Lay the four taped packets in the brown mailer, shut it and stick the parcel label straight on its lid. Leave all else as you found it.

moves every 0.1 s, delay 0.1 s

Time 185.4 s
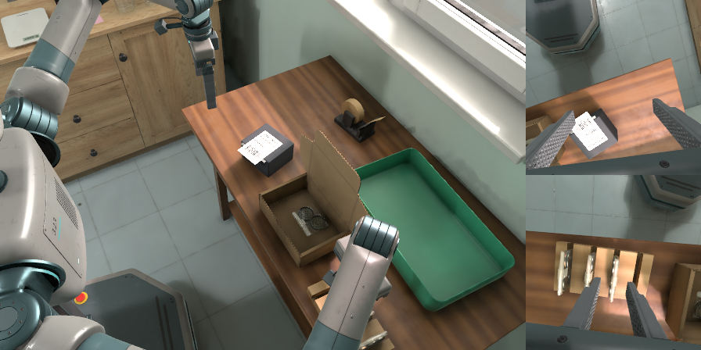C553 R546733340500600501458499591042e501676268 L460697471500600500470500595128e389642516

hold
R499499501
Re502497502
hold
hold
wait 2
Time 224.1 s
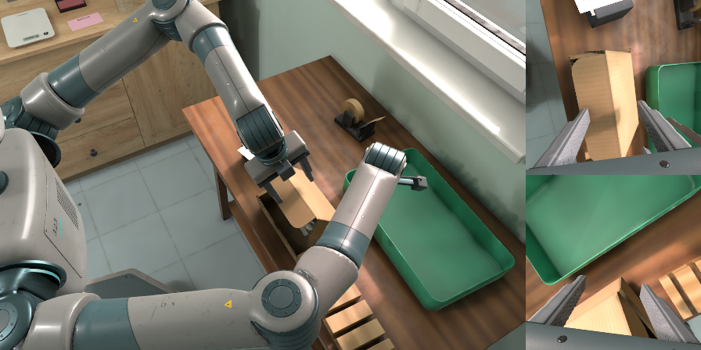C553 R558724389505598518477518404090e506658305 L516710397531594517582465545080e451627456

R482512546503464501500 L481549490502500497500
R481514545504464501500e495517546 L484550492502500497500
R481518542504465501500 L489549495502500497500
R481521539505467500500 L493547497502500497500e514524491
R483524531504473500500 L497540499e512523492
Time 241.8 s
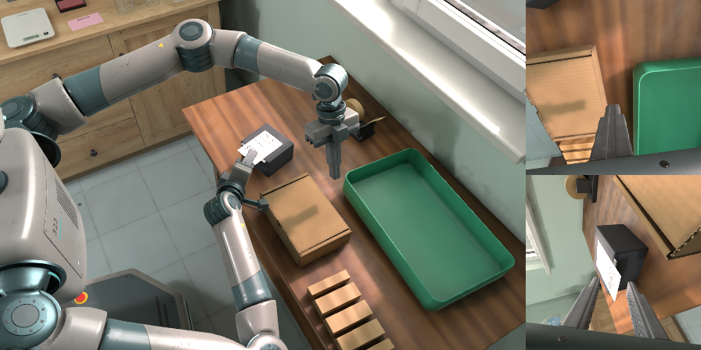C553 R489736443521541589466588467044e496722301 L546725418515595473588500547000e456658468

R502504515
R502503511
R501501506
R500500503
hold
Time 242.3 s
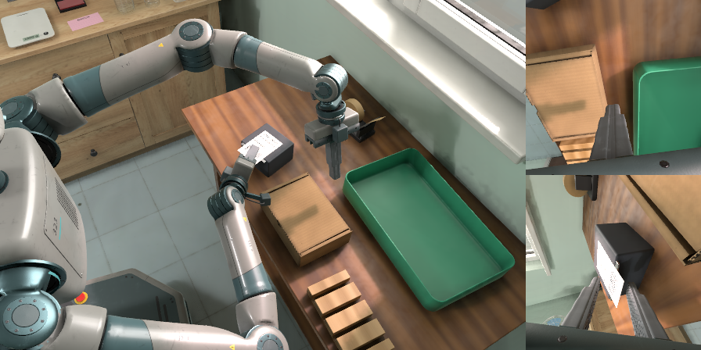C553 R491738448521540589466588468044e495723306 L546725418515595473588500547000e456658468

hold
R499499500500500500460
R499499500500500500460
R499499499500500500471
hold
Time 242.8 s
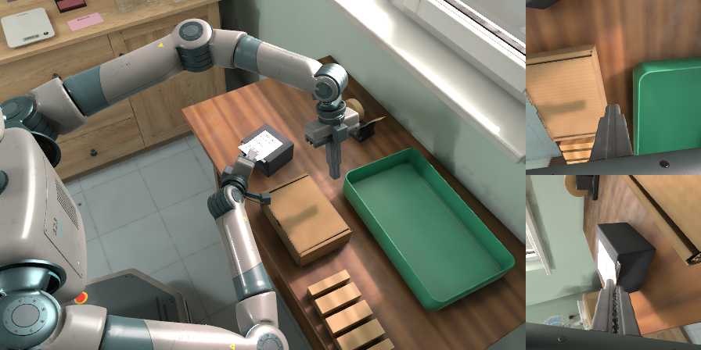C553 R491737449521539589467589469000e495723307 L546725418515595473588500547000e456658468

R498503498
R497499498
R496493497
R495482496
R496470495
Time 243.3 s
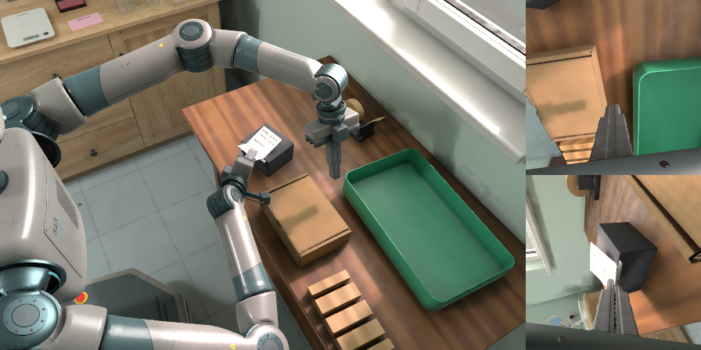C553 R490736448521540589466589468000e495723307 L546725418515595473588500547000e457658468

R500463493
R504460487500501500500
R515466476499504500500
R524473465499506500500
R532480454499507500500
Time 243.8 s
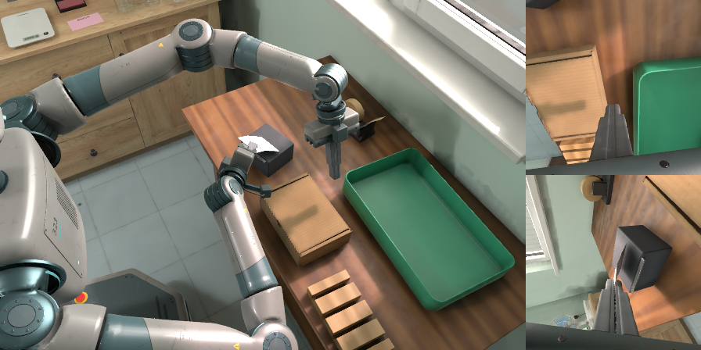C553 R492723443523541589465588468000e499714305 L546725418515595473588500547000e456658468

R535484449500508500500
R537488446500508500500
R537491446500509500500
R537496446500509500500
R537500446500509500500
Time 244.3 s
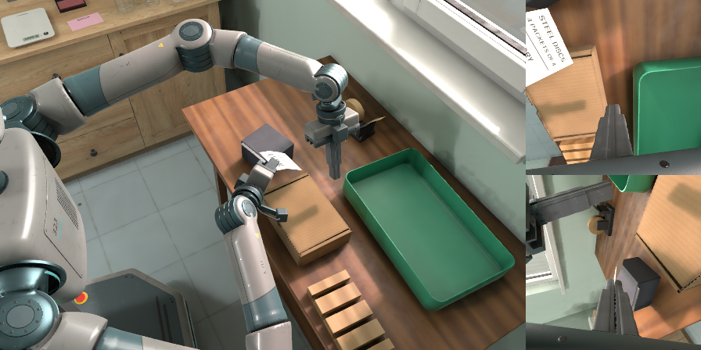C553 R507717423533541585462588472000e500708286 L546725418515595473588500547000e456658468

R537505446500508500500
R535508448500508500500
R529509456500507500500
R522508467500506500500
R513505480
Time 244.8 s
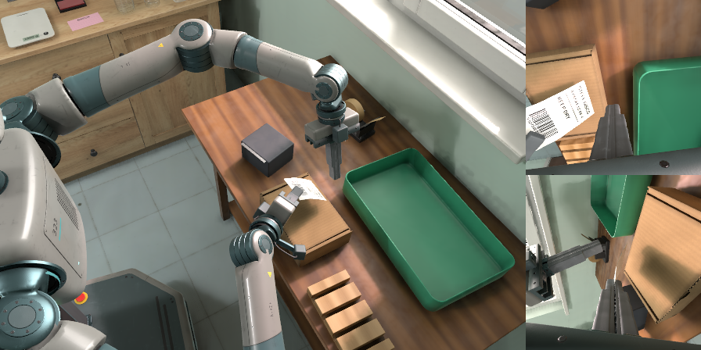C553 R521720402542541581459588477000e495707265 L546725418515595473588500547000e456658468

R506502491500502499500
hold
hold
hold
R497503499 L492503496
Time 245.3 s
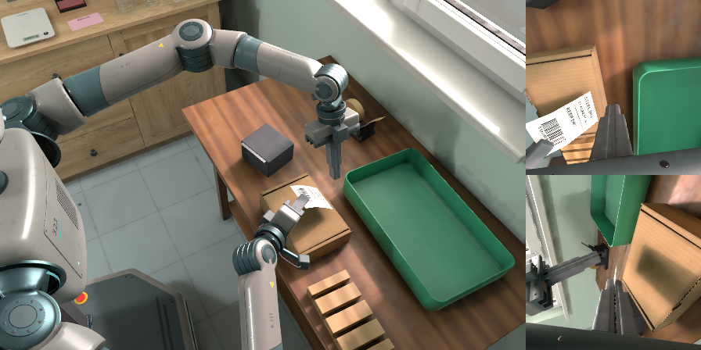C553 R524721398544540580459588478000e493707261 L546725418515595473588500547000e456658468

R495508498 L483507492
R492514497 L471515486
R490519496 L464520482
R489522496 L466523483e492505515
R490523496 L474521487
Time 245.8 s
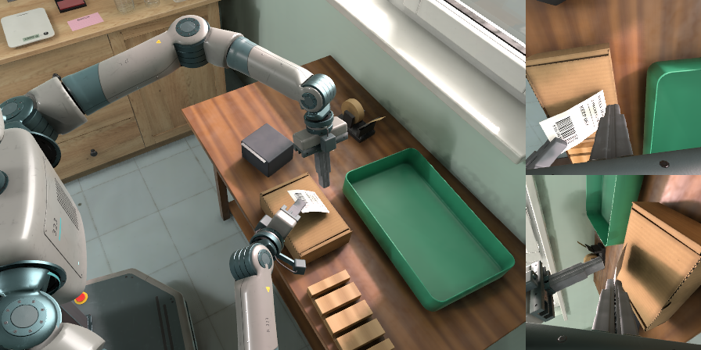C553 R522726397544541580459588478000e491710260 L538730414515595473588499547000e454659473

R491521496 L485514493
R493519497
R494517498
R495516498 L498500500
R496513498
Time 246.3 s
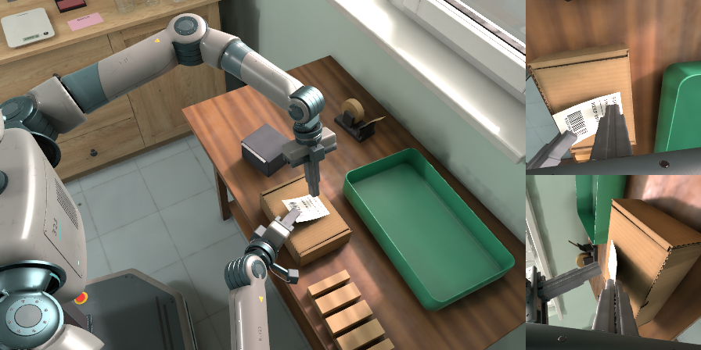C553 R519734396544540580459588478000e487716258 L533735411515595473588500547000e452659476

R497510499
hold
R498502500
hold
hold
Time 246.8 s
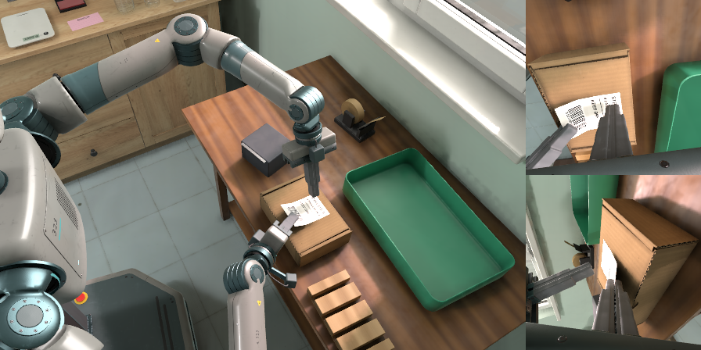C553 R518738395544540580459588478000e486719257 L533735411515595473588500547000e452660476

hold
hold
hold
R498498501
hold
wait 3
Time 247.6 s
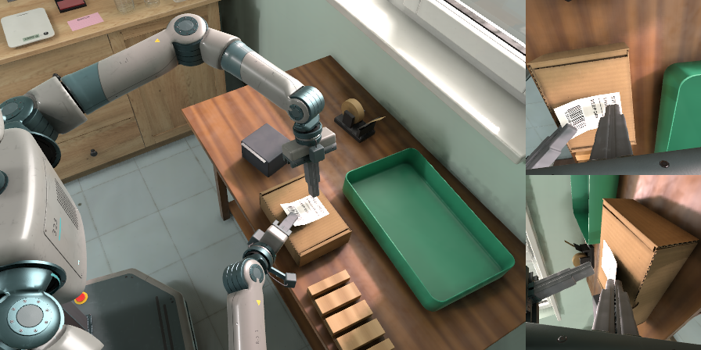C553 R518738396544540580459588478000e486719257 L533735411515595473588500547000e452660476

L498502500
L498506500
L497511500
L497515501
L497515501
L498513500
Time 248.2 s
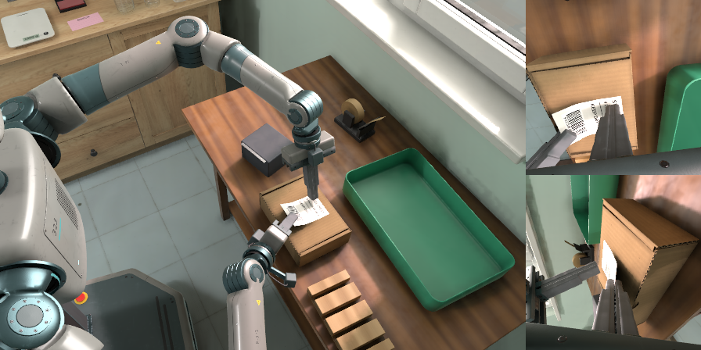C553 R518738396544540580459588478000e486719257 L532739411515595473588500547000e452661476

R499497500 L498509500
R499496500500500500516 L499506500
R499496500
L499504500500500501500
hold
